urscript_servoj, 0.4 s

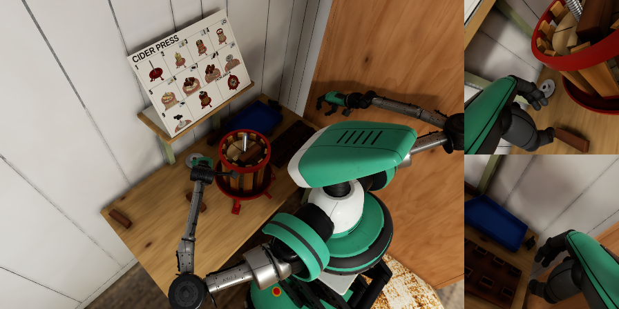R joints 77 138 -73 135 102 -21 1, 383 -465 217, 28 -2 -96, 96 -2 28, 28, tips 15 25 124, 24 68 125, 6 68 125, -10 40 66, -22 39 59. L joints 93 70 -66 126 82 -65 11, 496 164 232, 10 3 -99, -72 69 -5, 36, tips 15 -21 124, 24 -72 125, 6 -73 126, -10 -40 66, -21 -40 59. Torso joints 151. Base. Camera 2 517 1168, 43 -42 -80, -72 -70 -1
servoj([1.3355, 2.4052, -1.2683, 2.3602, 1.7745, -0.3615, 0.0172]) # right
rq_move(182) # right
set_thumb([0.015, 0.025, 0.124]) # right
set_index([0.024, 0.068, 0.125]) # right
set_middle([0.006, 0.068, 0.125]) # right
set_ring([-0.010, 0.040, 0.066]) # right
set_little([-0.022, 0.039, 0.059]) # right
servoj([1.6297, 1.2232, -1.1555, 2.1920, 1.4315, -1.1319, 0.1945]) # left
rq_move(160) # left
set_thumb([0.015, -0.021, 0.124]) # left
set_index([0.024, -0.072, 0.125]) # left
set_middle([0.006, -0.073, 0.126]) # left
set_ring([-0.010, -0.040, 0.066]) # left
set_little([-0.021, -0.040, 0.059]) # left
set_torso([0.151])
set_base([0.000, 0.000, 0.0000])

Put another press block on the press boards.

servoj([1.3348, 2.4055, -1.2679, 2.3605, 1.7738, -0.3613, 0.0181]) # right
rq_move(181) # right
set_middle([0.006, 0.067, 0.125]) # right
set_little([-0.021, 0.039, 0.058]) # right
servoj([1.4889, 1.2468, -1.1991, 2.0977, 1.5278, -0.9752, -0.2997]) # left
rq_move(159) # left
set_thumb([0.014, -0.021, 0.124]) # left
set_index([0.024, -0.073, 0.125]) # left
set_middle([0.006, -0.072, 0.125]) # left
